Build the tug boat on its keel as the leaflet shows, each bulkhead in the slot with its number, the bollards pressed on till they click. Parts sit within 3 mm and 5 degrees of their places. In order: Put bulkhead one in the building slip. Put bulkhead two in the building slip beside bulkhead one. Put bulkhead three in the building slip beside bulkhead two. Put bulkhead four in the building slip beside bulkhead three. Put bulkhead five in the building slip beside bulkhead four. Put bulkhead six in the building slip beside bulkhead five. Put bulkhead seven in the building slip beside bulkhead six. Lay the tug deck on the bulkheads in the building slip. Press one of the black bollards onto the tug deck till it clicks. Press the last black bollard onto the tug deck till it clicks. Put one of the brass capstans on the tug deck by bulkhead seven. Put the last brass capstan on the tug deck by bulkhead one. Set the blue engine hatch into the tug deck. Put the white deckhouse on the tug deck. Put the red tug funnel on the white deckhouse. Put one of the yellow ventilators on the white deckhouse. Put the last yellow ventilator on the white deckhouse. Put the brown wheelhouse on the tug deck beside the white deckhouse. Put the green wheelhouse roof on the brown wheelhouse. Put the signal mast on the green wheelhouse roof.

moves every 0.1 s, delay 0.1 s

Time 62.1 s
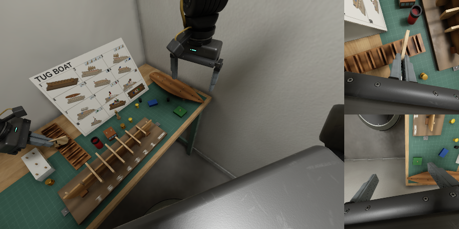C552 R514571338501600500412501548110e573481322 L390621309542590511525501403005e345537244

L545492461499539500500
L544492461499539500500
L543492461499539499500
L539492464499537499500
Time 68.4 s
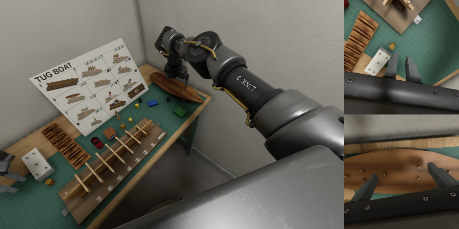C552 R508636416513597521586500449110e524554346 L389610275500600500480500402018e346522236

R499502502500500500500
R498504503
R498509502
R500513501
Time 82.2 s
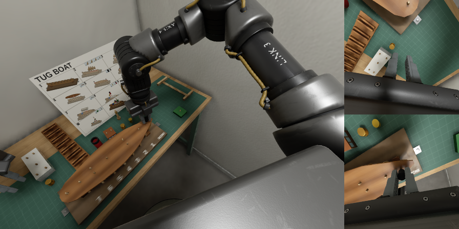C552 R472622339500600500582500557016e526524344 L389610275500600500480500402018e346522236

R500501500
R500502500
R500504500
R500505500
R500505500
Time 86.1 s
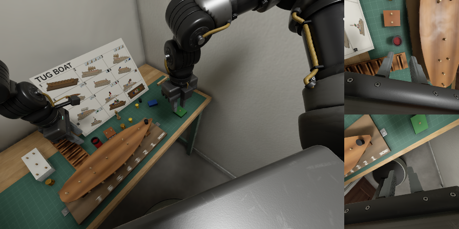C552 R509599338499600501582500557027e566507342 L418618322516598510554500416036e365526276

R520491500 L533509559505473495500
L533508560506473495500
L532508560506473496500
L532508561507472496500
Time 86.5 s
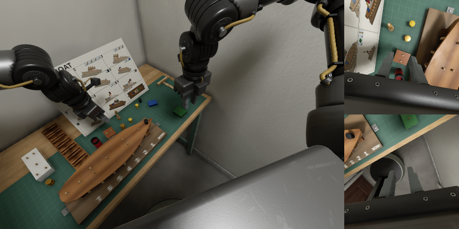C552 R515597338500600500582500557027e572505341 L432621347516596522583500444036e380533291

L532508559507472497500
L532508560507472498500
L532507560508472499500
L531509559508473499500
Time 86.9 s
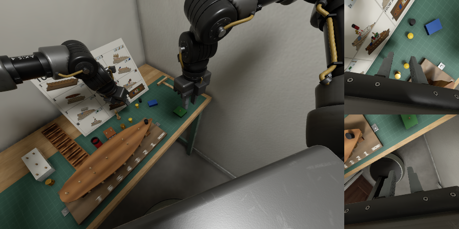C552 R514597338500600500582500557027e572505341 L446625372507593536598500481036e402541304

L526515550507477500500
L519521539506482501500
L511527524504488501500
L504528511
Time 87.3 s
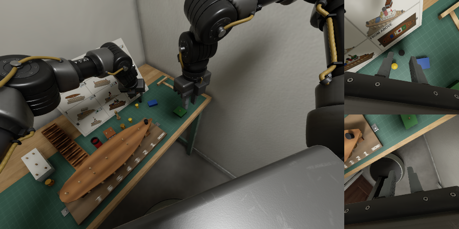C552 R514597338500600500582500557027e571505341 L455634389497590542600500508036e426552310

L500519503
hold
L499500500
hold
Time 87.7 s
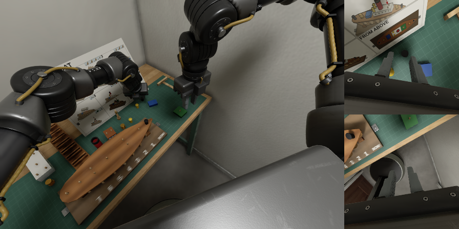C552 R514597338500600500582500557027e572505341 L455639390496590543600500509036e429556310

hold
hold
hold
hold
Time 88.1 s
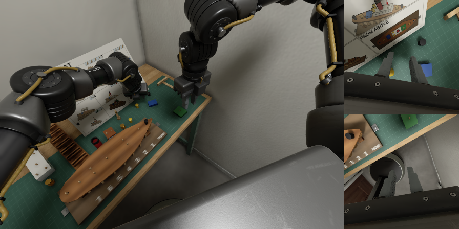C552 R514597338500600500582500557027e572505341 L455639390496590543600500509036e429556310

hold
R493506511502500501509 L494490493497500500500
R484514524504500502500 L488479485493500499500
R476520535505500503500 L480469478489500498500
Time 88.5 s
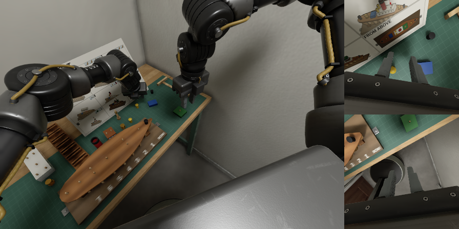C552 R511600343499600503582499557031e569508343 L453634387496592539600500509036e425552310

R470524544506500505500 L475463472486500498500
R468526548508500506500 L473457468484500499500e482463495
R469527549509500506500e477522509 L473456467484500499500e487456494
R469526549508500506500 L474456467484500498500e491452491
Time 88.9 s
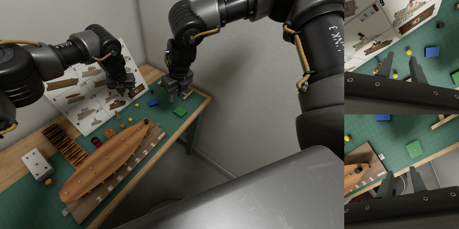C552 R499610362492599512582500557036e560517347 L442618375498598520600500508036e417536308

R468526550508500506500 L474457467484499498500e494454489
R467526550509500506500 L478465473487499499500e499465491
R467526550509500506500 L484475481490500499500e502477494
R468527550508499506500 L492487489
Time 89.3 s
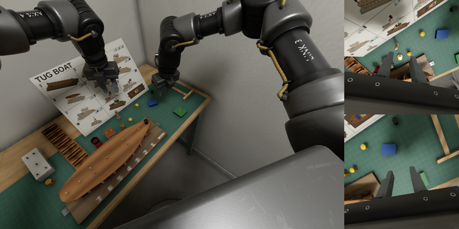C552 R486622383484596523582500557036e549529350 L433603364500600502600500509036e415521304

R468526550508500506500
R469525547509500506500 L500500499
R471524543508500505500
R480524529506500504500
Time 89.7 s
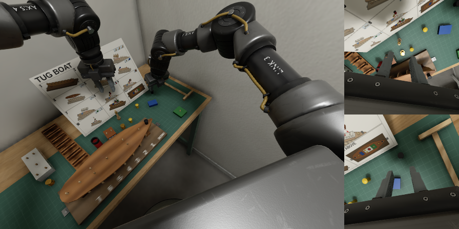C552 R473633403477592533582500557036e536543350 L432602363500600501600500509036e415520303

R489522516
R496514506
R499505502
hold
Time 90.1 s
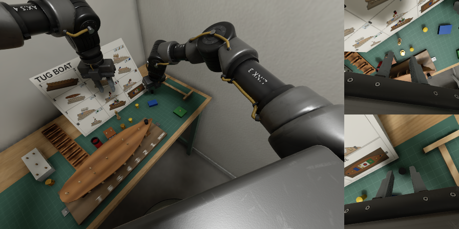C552 R470639408476590535582500557036e532550349 L432602363500600500600500509036e415520304

hold
R500506500
R500512501
R500515500
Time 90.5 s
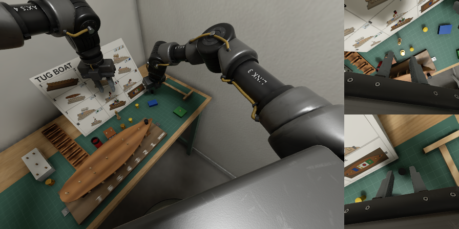C552 R470642408476590535582500557036e531552349 L432602363500600501600500509036e415520304

R500513500
R500510500
R500508500
hold
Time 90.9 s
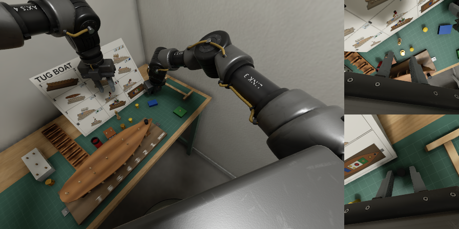C552 R470646408475590535582500557036e530555348 L432602363500600500600500509036e415520304

hold
R500500500
R500500500500500500464
hold
hold
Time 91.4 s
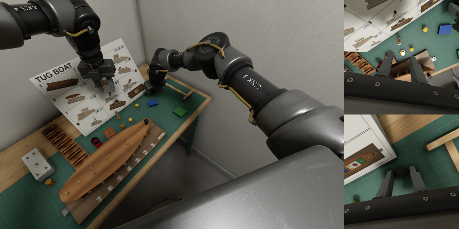C552 R470647408475590535582500557023e530555348 L432602363500600500600500509036e415520304

hold
hold
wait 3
R500488497
R499475492501498500500
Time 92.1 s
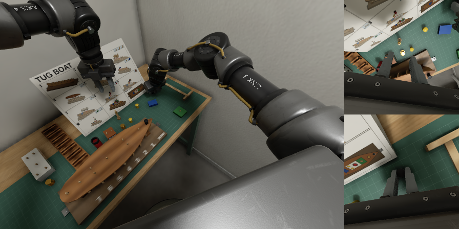C552 R470647408476590535582500557016e531554349 L432602363500600500600500509036e415520304

R494469477501495501500
R489471460501492501500e517467503
R488471450502489501500
R487469444502488502500
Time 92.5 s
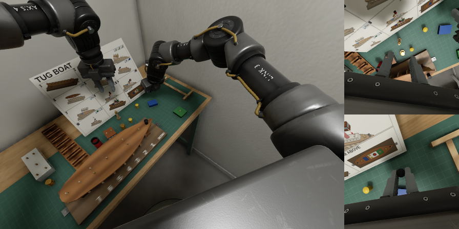C552 R467633396471589535577499564016e538540350 L432601363500600500600500509036e415520303

R486469444502488502500
R485470443502488502500
R484472442501487502500
R484474442500486502500e495475494
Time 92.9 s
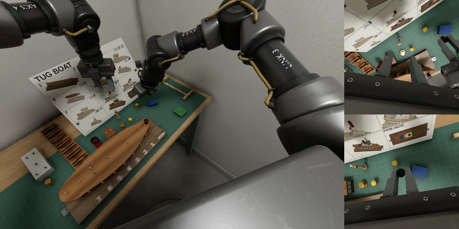C552 R461620372463587533564499577016e541529349 L432601363500600500600500509036e415520304

R482477440500485501500e489478493
R480483438500484500500e483483492
R478489437499483499500e476488490
R476492438499482498500e470490488
